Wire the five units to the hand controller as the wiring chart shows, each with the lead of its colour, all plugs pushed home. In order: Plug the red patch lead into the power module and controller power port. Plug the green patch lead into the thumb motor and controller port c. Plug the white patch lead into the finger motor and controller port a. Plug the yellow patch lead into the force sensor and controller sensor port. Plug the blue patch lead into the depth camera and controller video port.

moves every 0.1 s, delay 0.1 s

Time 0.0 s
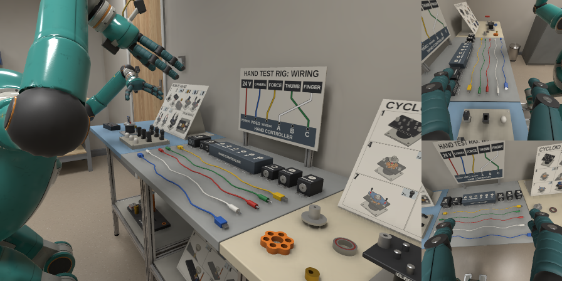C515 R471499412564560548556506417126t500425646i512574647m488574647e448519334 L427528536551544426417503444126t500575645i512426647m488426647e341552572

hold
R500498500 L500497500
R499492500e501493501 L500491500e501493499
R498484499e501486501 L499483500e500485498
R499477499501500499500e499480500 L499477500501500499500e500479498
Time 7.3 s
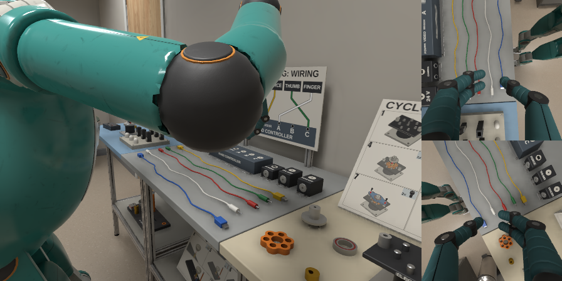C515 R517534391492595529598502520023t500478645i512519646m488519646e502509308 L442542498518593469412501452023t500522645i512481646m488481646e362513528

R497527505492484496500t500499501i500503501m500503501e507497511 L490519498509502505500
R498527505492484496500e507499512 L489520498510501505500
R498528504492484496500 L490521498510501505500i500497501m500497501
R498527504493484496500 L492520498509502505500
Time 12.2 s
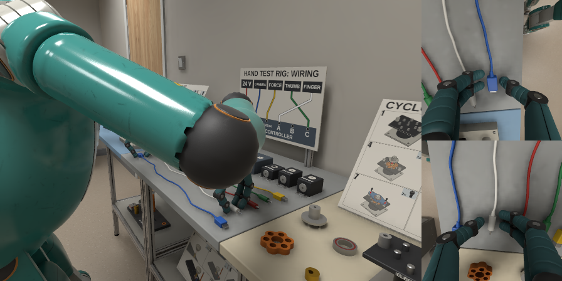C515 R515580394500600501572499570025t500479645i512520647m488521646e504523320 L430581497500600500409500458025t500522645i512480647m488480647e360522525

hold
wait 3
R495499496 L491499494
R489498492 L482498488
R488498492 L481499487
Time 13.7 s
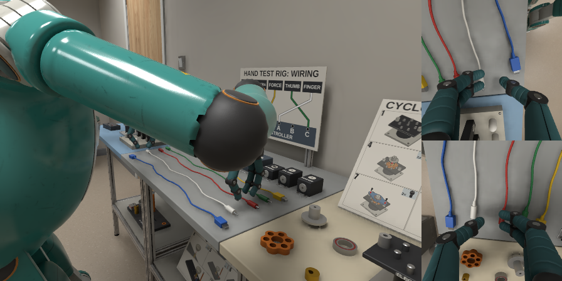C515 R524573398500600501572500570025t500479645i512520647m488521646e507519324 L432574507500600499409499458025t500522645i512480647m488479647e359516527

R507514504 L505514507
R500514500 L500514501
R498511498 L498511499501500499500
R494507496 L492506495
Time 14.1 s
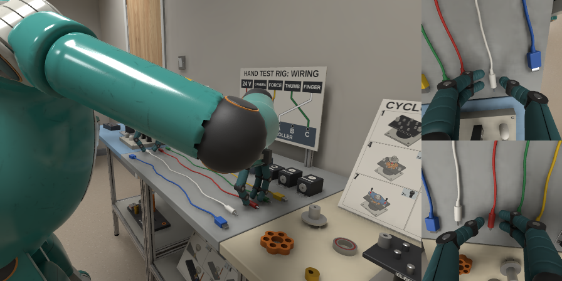C515 R527578400500600500572500570025t500479645i512520647m488521646e507522328 L435580510500600500409500458025t500522645i512480647m488479647e362518526

R490502493 L486502490
R489499492e495502490 L486500490
R491498493 L488499492
R496491498 L495491497
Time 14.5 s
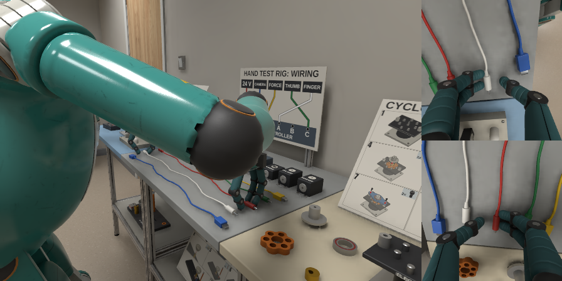C515 R524579397501600501572499570025t500479645i512520647m488521646e506522325 L430581507500600500409501458025t500522645i512479647m488479647e358517526

R503484503 L503484502
R514483512 L518483511
R523488520 L531488519e527504501
R528496525 L537496522e532508499
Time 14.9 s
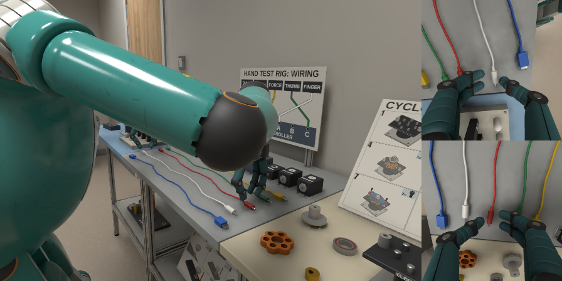C515 R527573400501600501572499570025t500479645i512520647m488521646e507520327 L434575509500600500409501458025t500522645i512479647m488479647e359515527

R527504524 L535503521e531508498
R516510515 L521509513
R505514505 L507514504
R501513500 L500513500
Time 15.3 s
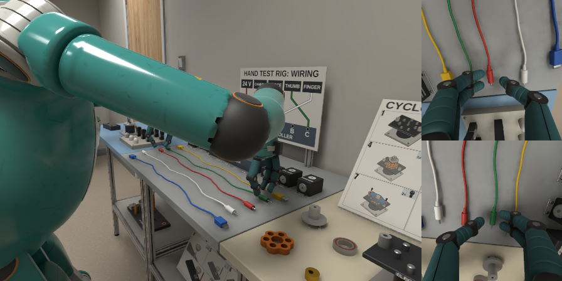C515 R536576408500600500572500570025t500479645i512520647m488521646e510521338 L446577517500600500409500458025t500522645i512479647m488479647e371518526

R499511499 L499511499
R495507497 L494507496
R492502495 L489503493
R492499494 L488500492
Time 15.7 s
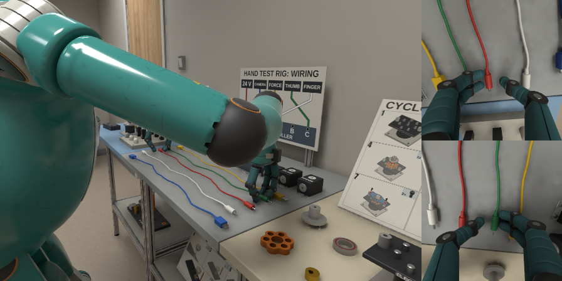C515 R535580407500600500572499570025t500479645i512520647m488521646e509523338 L444581515500600500409500458025t500522645i512479647m488479647e370520526

R494498495 L490498493
R498492498 L496491497
R501483501 L502482501
R497479498500501500500 L503479502500498500500
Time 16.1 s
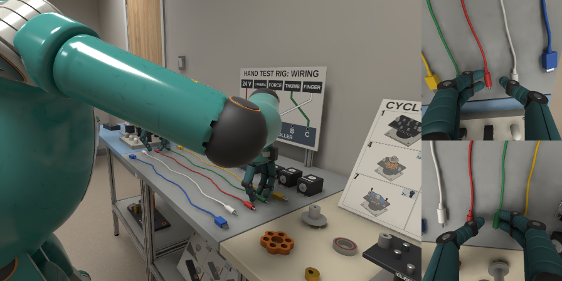C515 R533577406501600501572499570025t500479645i512520647m488521646e509522335 L441578513500600500409501458025t500522645i512479647m488479647e367519526

R491481492 L501481501500497500500
R486485487500502501500 L501485500499497500500
R484489485500503501500e496498484 L502489500499497500500
R484491486 L502492500500497500500
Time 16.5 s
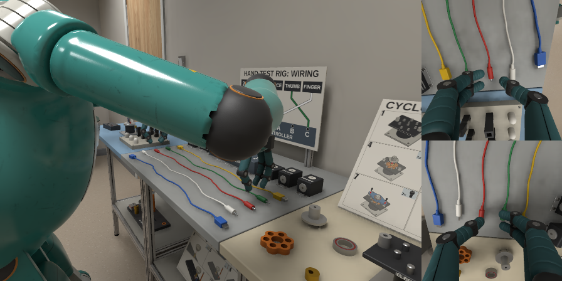C515 R528569402500600501574499568025t500479645i512520647m488521646e509518331 L442571514501600500411500455025t500522645i512479647m488479647e368516527

R487492489500501501500 L502492500500498500500
R493496494
R498499498
hold
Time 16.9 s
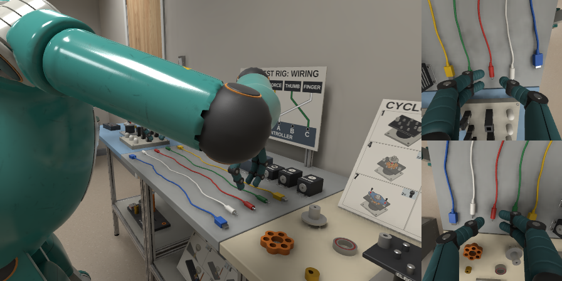C515 R524567398499600501575500567025t500479645i512520647m488521646e508518326 L442568514501600500412500452025t500522645i512479647m488479647e368514528

R500500500 L500500500
hold
Lt500507503i500492502m500492502
Lt500521505i500475504m500475504
Lt500543503i500460503m500460503
Lt500545498i500459499m500459499
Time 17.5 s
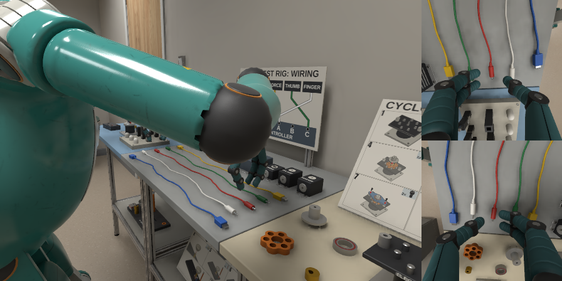C515 R524567398499600501575500567025t500479645i512520647m488521646e508518326 L442568514501600500412500452051t500534649i512466650m488466650e368514528

Li500472496m500472496
Lt500516496i500482496m500482496
Lt500507497
Lt500503499
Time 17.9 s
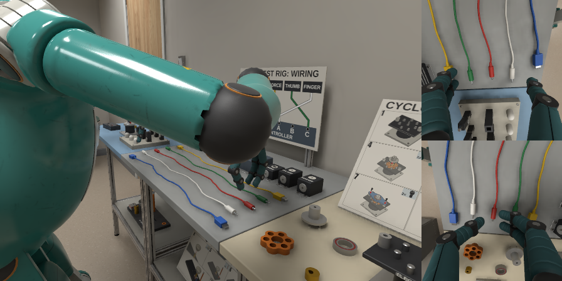C515 R524567398499600501575500567025t500479645i512520647m488521646e508518326 L442568514501600500412500452126t500573646i512429648m488429648e368514528

Rt500499500
Rt500492503i500508503m500507503
Rt500477505i500525505m500525505
Rt500461504i500540503m500537503
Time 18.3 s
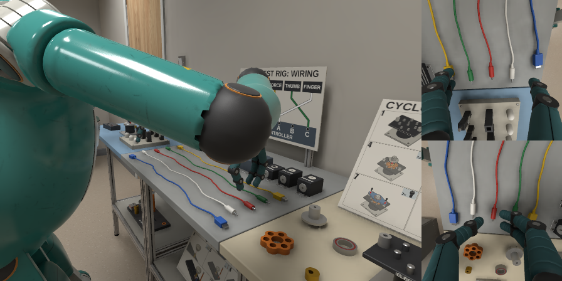C515 R524567398499600501575500567032t500475647i512524648m488524648e508518326 L442568514501600500412500452126t500575646i512426647m488426647e368514528

Rt500458498i500541498m500545497
Rt500467495i500531495
Ri500519495
Rt500491497m500507498
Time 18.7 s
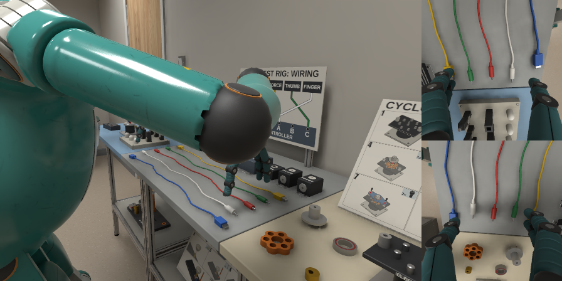C515 R524567398499600501575500567121t500430647i512568648m488569648e508518326 L442568514501600500412500452126t500575646i512426647m488426647e368514528

Rm500503499
Rt500504500i500496500m500496500 Lt500495500i500504500m500504500
Rt500512500i500488500m500488500 L500501500t500488500i500512500m500512500
R500501500t500512500i500488500m500488500
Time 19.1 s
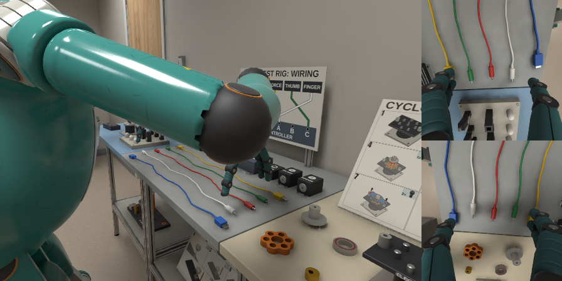C515 R524567398499600501575500567126t500428646i512571647m488571647e508518326 L442568514501600500412500452126t500573646i512429647m488429647e368514528

R501502500500501500500t500510499i500489499m500489499 L501502500t500490499i500510499m500510499
R501502500t500507500i500489500m500489500 L501502500t500493499i500510499m500510499
R500502500t500506500i500488500m500489500 L500502500500499500500t500494500i500511500m500511500
R500502500t500505500i500488500m500488500 L500502500t500494500i500512500m500512500
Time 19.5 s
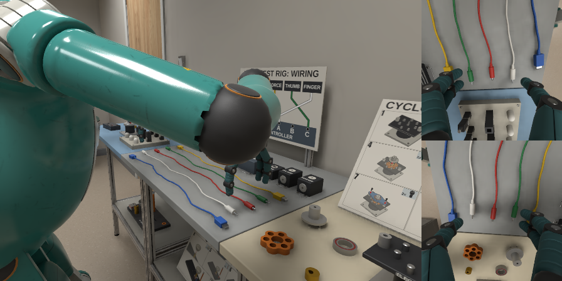C515 R524567398499600501575500566098t500441646i512556647m488556647e508518326 L443569514501600500412500452099t500560645i512443647m488443647e369515527

R500502501500501500500t500506500i500488498m500489498 Lt500494500i500512499m500512499
Rt500507500i500488493m500488493 L501501500t500492500i500512495m500512495
R500501500t500508500i500487487m500488487 L501501500t500492500i500512489m500512489
R501501500t500509498i500488486m500488486 L500501500t500491500i500513485m500513485
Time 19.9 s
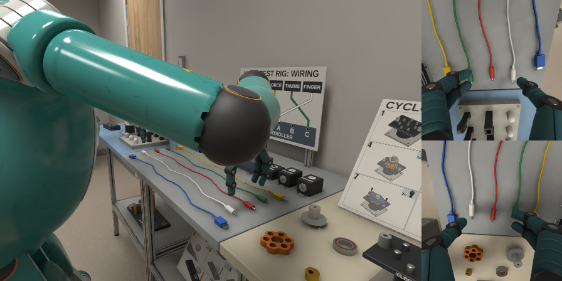C515 R524568398499600501576500565075t500448646i512540643m488540643e508518326 L443569514501600500412500452077t500552646i512458644m488458644e369515527

R501501500500501500500t500509495i500490490m500489490 L500501500t500491496i500511488m500511488
R500501500t500510491i500490495m500489495 L500502500t500491493i500510494m500510494
R500501500t500510488i500491499m500490499 Lt500491489i500510498m500510498
R500501500t500512488i500493500 L500501500500499500500t500488487i500511500m500511500
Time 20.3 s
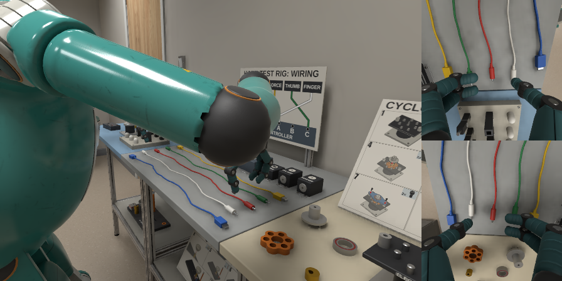C515 R524568398499600501576500564049t500460640i512527631m488527631e508518326 L443570514500600500412500452051t500541641i512472631m488472631e369515527

R500501500500501499500t500510492i500495500m500495500 L501501500t500489490i500505500m500505500
R500502500t500508496i500495500m500495500 Lt500491495i500505500m500505500
Rt500506499 L500501500t500494499
R501501501t500505500 L500501500t500495500
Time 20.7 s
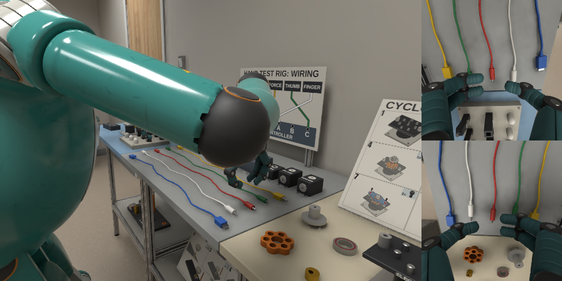C515 R524569398500600501577499564030t500472629i512520631m488520631e508519326 L443570514500600500413500451031t500528629i512480631m488480631e369516527

R501501501500501500500t500503500i500500499m500500499 L500501500t500492500
Rt500504499i500498499m500498499 L500501500t500496499i500501499m500501499
R500501500t500503500i500499500m500500499 L500501500t500497500i500501500m500501500
R500502500500501500500t500502500i500499500m500499500 L500502500500499500500t500499499i500502499m500502499
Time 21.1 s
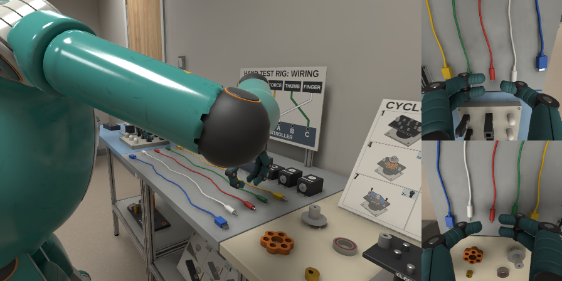C515 R525569399500600501578499563024t500477629i512518630m488518630e508519326 L443571514501600500413500451022t500522629i512482630m488482630e369516527

Rt500505498i500496499m500497499 Lt500496498i500504499m500504499
R500501500t500501500i500499500m500500501 L501501500t500499500i500501500m500501500
R500501500t500503499i500498499m500498499 L501501500t500499501i500498501m500498501
R501502500500501500500t500501501i500502501m500502501
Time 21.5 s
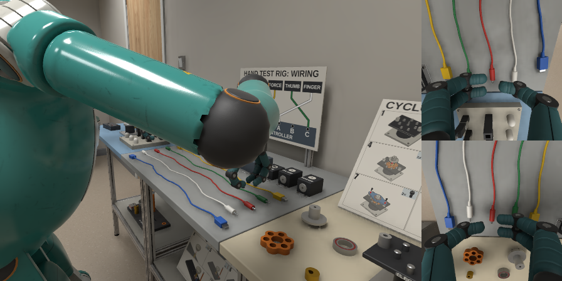C515 R525570399500600501578499562019t500480628i512516630m488516630e508519326 L443572514500600500413500450018t500519629i512485630m488485630e369516527

Rt500501501 L500501500
R500501500 L500502500i500499500m500499500
R500501500 L500502500
R500502500500501500500i500501500 L500502500
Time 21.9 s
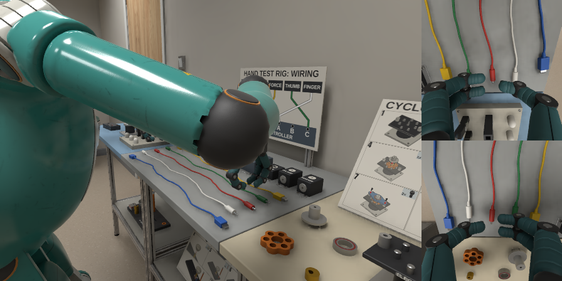C515 R525571399500600501579499562019t500481629i512517630m488518631e507519326 L443572514501600500413500450020t500520630i512482631m488482631e369517527

R501502500 L501502500499499500500
hold
R500501501
hold
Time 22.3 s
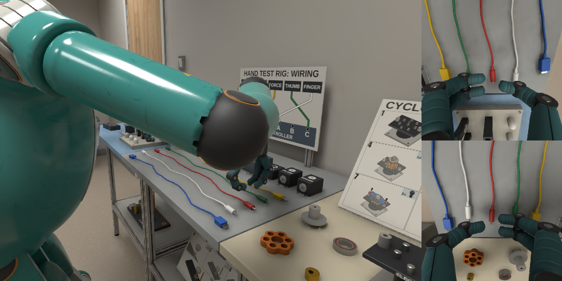C515 R525571399500600501579499561020t500481629i512518631m488518631e507520326 L444573514501600499414500449020t500520630i512482631m488482631e369517527

hold
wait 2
R500510500 L500511500501501500500
R501520500500499501500 L499522500
R500523500 L499524500
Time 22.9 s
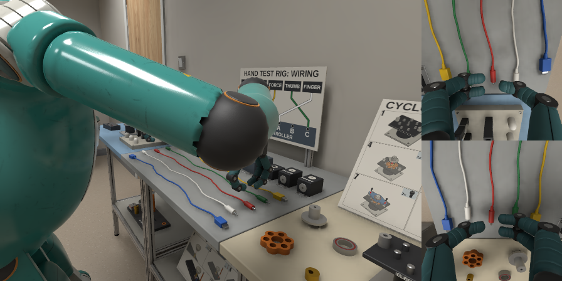C515 R525573399500600501579499561020t500481629i512518631m488518631e507520326 L444574514501600500413500450020t500520630i512482631m488482631e369518526

R500519500 L500519501
R500516500 L501516500
R500512500 L500513500
R500507500 L500507500
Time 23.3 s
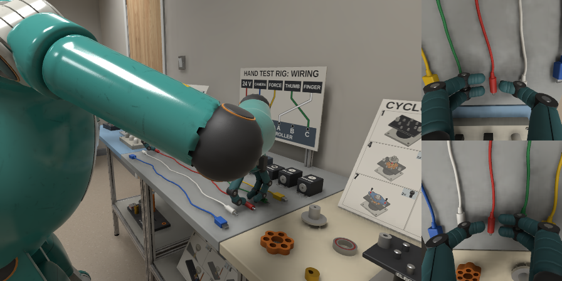C515 R525582399499600501579500562020t500481629i512518631m488518631e506524327 L443584514500600500413500450020t500520630i512482631m488482631e369521525

L500502500
hold
hold
R501501501 L501500500
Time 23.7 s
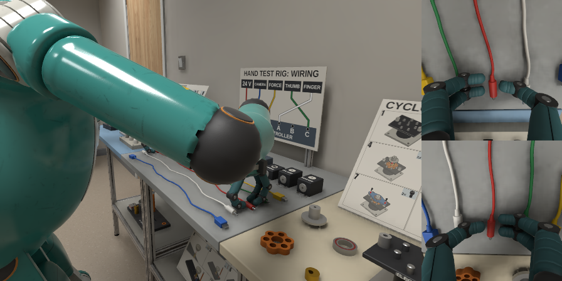C515 R525583399499600501579500562020t500481629i512518631m488518631e506525327 L443585514500600500413500450020t500520630i512482631m488482631e369522525

R501502501
R498502499 L500501499
R496502497 L498501498
R500502499 L499501499
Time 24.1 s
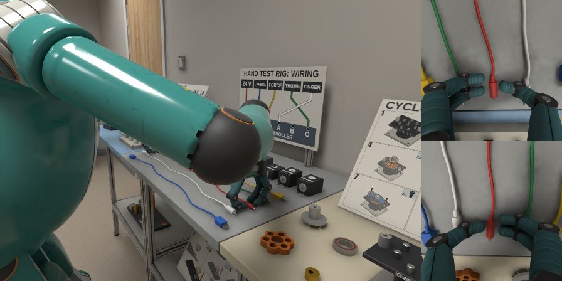C515 R525584399499600501579500562020t500481629i512518631m488518631e505525327 L444586514500600500413500450020t500519630i512482631m488482631e369522525

R504502502 L502501502
R502502502 L502501502e501504498
R499502500 L500501500
hold
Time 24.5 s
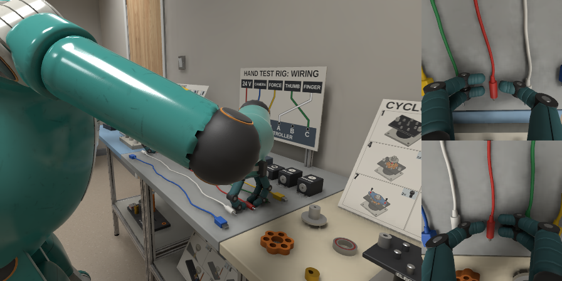C515 R525584399499600501579500562019t500481629i512518630m488517630e505525327 L444586514500600500413500450020t500519629i512482631m488482631e369523524

Rm500501501
Rt500499501
hold
Rm500502502
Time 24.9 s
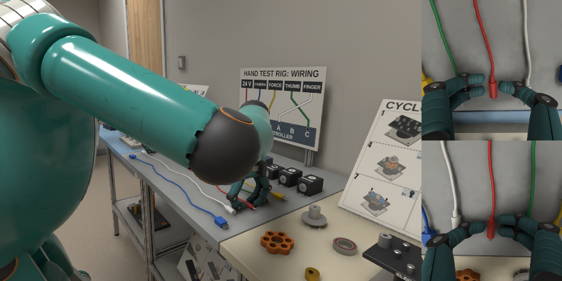C515 R525584399500600501579500562019t500481629i512518630m488518630e505525327 L443586514500600500413500450020t500519629i512482631m488482630e369523524

Ri500501501
hold
Rt500498501
Rt500503500i500496500m500497501 L500501500t500496501i500504500m500504500
Rt500505500i500495500m500496500 L500502500500499500500i500505500m500505500
R498503501m500495500 L500502500499498500500t500496500
Rt500504500i500495500m500495500 Lt500497500i500505500m500505500
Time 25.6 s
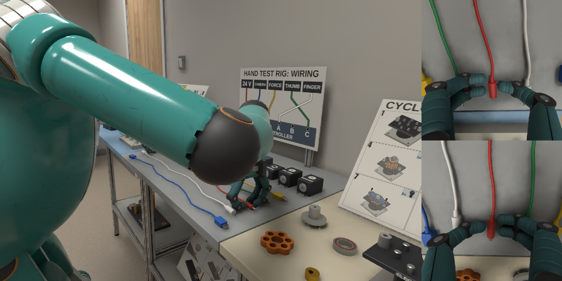C515 R525584399500600501579500562015t500483629i512516631m488516630e505525327 L443586513500600500414500450014t500516629i512484630m488484630e369523524

R499502500i500495500 Li500505500m500505500
Rt500500501m500496501 Lt500497500i500505500
Rt500500499i500499499m500499500 Lt500501500i500499500m500499500
Rt500505496i500496497m500496497 Lt500497497i500503498m500503498
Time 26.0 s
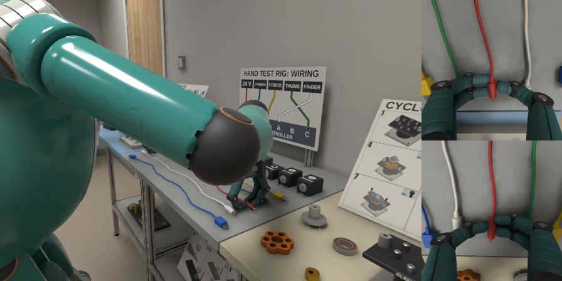C515 R525584399500600501579500562008t500486629i512511631m488512630e505525327 L443586513501600499414500449008t500514629i512489631m488489630e369523524

Rt500510493i500493495m500493495 Lt500491495i500508496m500508496
Rt500511494i500492496m500492496 Lt500488493i500511495m500511495
Rt500511494i500491496m500491496
R500501500 Lt500489494
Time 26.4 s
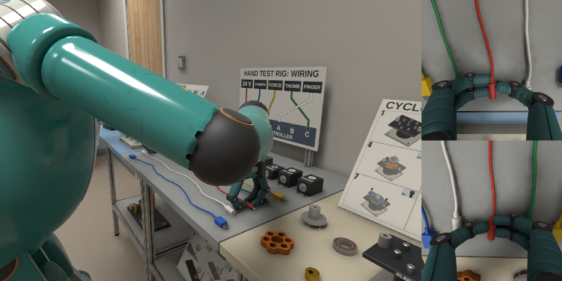C515 R525585399499600501579500562006t500488628i512510629m488511629e505525327 L443586514500600499414500449006t500513628i512490630m488490629e369524524

hold
Ri500491496
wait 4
Re505490500
Re509480500
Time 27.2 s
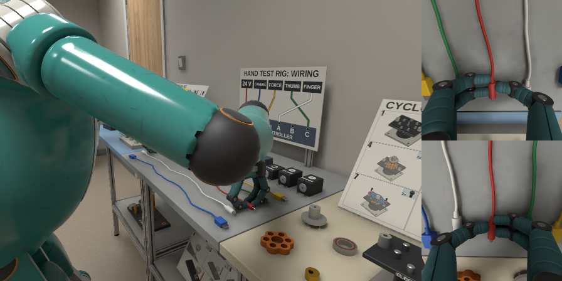C515 R525585399499600501579500562005t500488628i512510629m488511629e505525327 L443586513501600499414500449005t500513628i512491630m488490630e369523524

Re510477501
Re509477502
Re508477503
Re507477504
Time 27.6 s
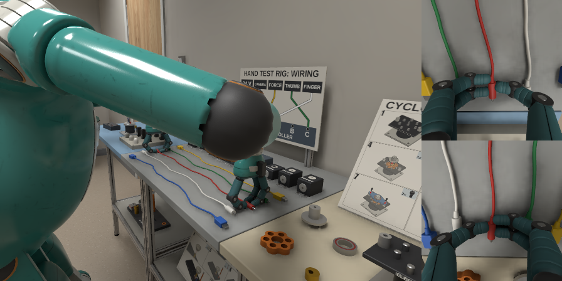C515 R525585399499600501579500562005t500488628i512510629m488511629e509516327 L443586513501600499414500449005t500513628i512491630m488490630e369524524

Re507478505
R499498502e506480504 L500499500
R496486508504501502500e503483500 L501488500499498499500
R493472516509504505500 L502477501497497497500
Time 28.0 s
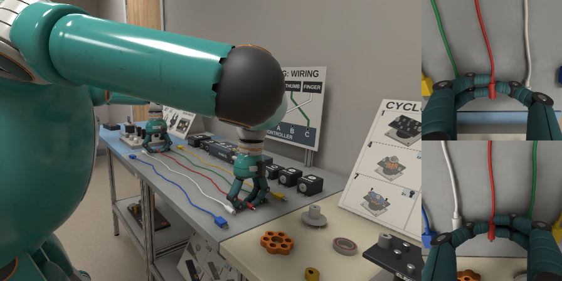C515 R524584399499600501579500562005t500488628i512510629m488511629e512506328 L443586513500600499414500449005t500513628i512491630m488490630e369524524

R492469520512512512500 L503474503495494496500
R492473521513519519500 L503478503493492495500
R494475524513525525500 L505479505492490494500
R494477525512528530500 L506480506492489493500
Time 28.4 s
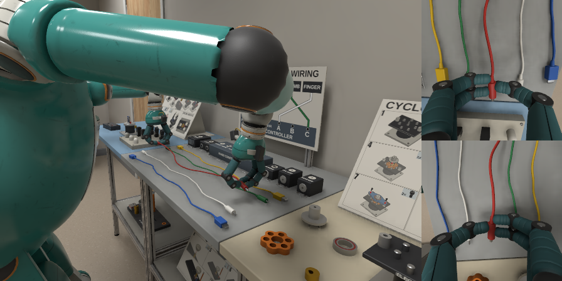C515 R521572407484597519588505548005t500488628i512510630m488511629e512502326 L445576514507599493419501441005t500513628i512491630m488490630e366519526

R494481525512528533500 L506483507492489492500
R495483524511527535500 L506486507492489492500
R496486523509526536500 L506488506493490492500
R496488524507525538500 L506489507493490492500
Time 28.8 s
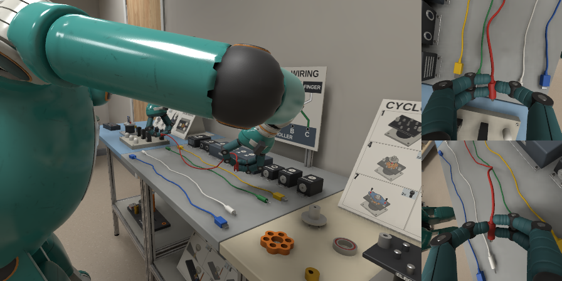C515 R518563419455576547589544513005t500488628i512510630m488511629e511508326 L448568517520596483430502429005t500513628i512491630m488490630e361517526

R496490523506523539500 L506490507493490491500
R496491522506521540500 L506491506494490491500
R496492522506519541500 L506492506495490491500
R496493523506517541500e489531507 L507493506495490491500
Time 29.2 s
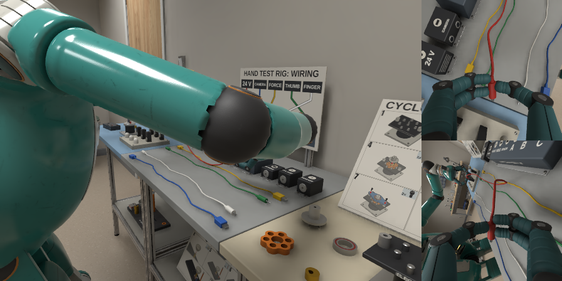C515 R516557430442539571550586493005t500488628i512510630m488511629e508520328 L451563520535591478442503418005t500513628i512491630m488490630e356518526

R495494523505515542500 L507493506496490491500
R495495522505512543500 L506494506496490491500
R496494522506510544500 L507494507496490491500
R496495523505508544500 L507495506496491491500
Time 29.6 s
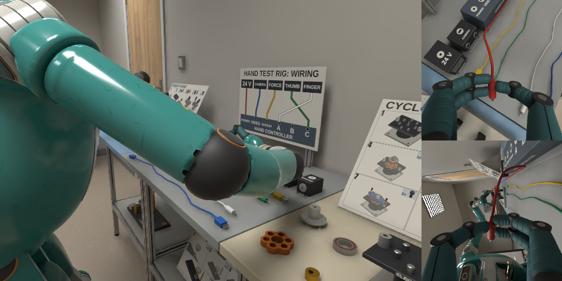C515 R514553440448497585486599495005t500488628i512510630m488511629e502534332 L454560523551584479456504410005t500513628i512491630m488490630e351519524

R495496523505505544500 L507495506497491490500
R495496523506503545500 L507496506498490490500
R495497523506501545500 L507497506498490490500
R496496523507499545500 L507497506498490490500
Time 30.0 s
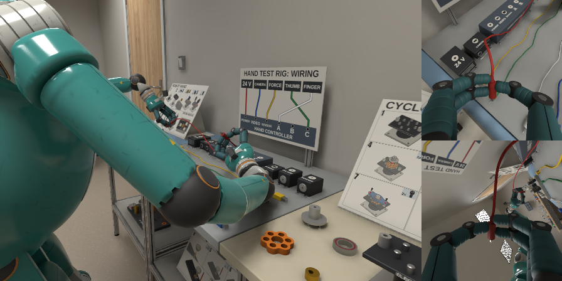C515 R512550450470462588427568505005t500488628i512510630m488511629e492549339 L458558525565575484471505405005t500513628i512491630m488490630e346523522

R500501500500500500500 L500500500500500500500
R502499500
hold
hold
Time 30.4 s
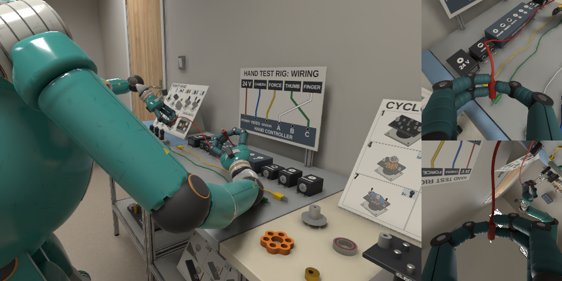C515 R512549452477456587418557507005t500488628i512510630m488511629e490551341 L458557526568572486474506404005t500513628i512491630m488490630e345523521

hold
hold
Re505495499
Re511489498
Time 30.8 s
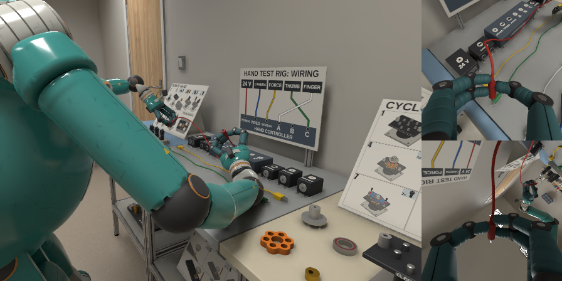C515 R513549452477456587418557507005t500488628i512510630m488511629e490551341 L458557526568572486474506404005t500513628i512491630m488490630e345523521

Re514486498
Re514485499 L500500500
Re514484501
R499500500e513483502
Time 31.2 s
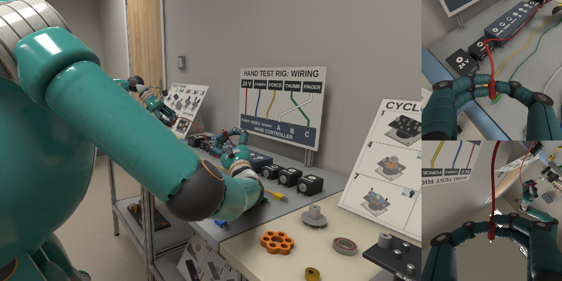C515 R512549452477456587418557507005t500488628i512510630m488511629e495546341 L458557526568572486474506404005t500513628i512491630m488490630e345523521

Re513484503
R500497500 L500497500496498499500
R501490499 L500491500490495496500
R502483498 L500485500483491494500
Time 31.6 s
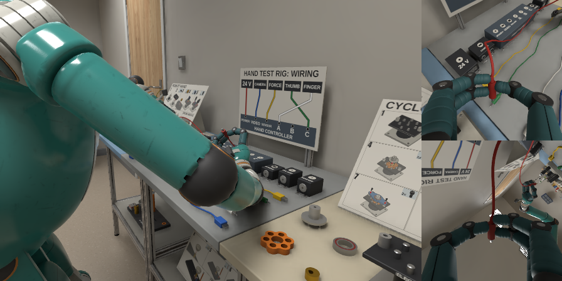C515 R512548452477456587418557507005t500488628i512510630m488511629e500540341 L458556526569570485477502403005t500513628i512491630m488490630e345524521

R502480498 L500484500477488494500
R503479499 L501483501470485494500
R503479501 L502483501464483494500
R502481502 L502483502460483494500
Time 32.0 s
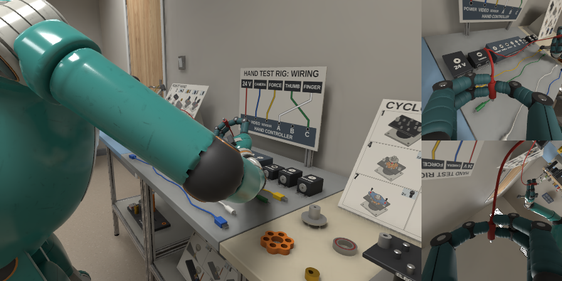C515 R514540452477456587418557507005t500488628i512510630m488511629e502536338 L459548526580555475495465406005t500513628i512491630m488490630e342527519

R502484504500500499500 L502485503459483495500
R502486505500500502500e505492500 L502488502458484495500
R501488505499501507500 L503490502457486496500
R500491506499503514500 L503491503457487496500
